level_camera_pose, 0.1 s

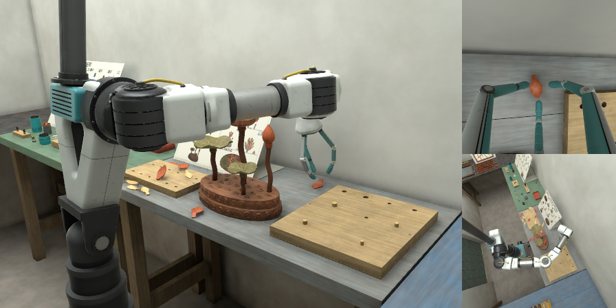R 269 493 1295, 22 97 2, 30 -5 -95, 48, tips 0 -31 200, 27 15 200, -26 15 199. Base. Camera 543, -1 31 95, 100 4 0
R567623574522597502530495405048t500500500i500500500m500500500 B500500500

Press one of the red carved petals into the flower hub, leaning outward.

R567623574511599506491507401048t500499500i500499500
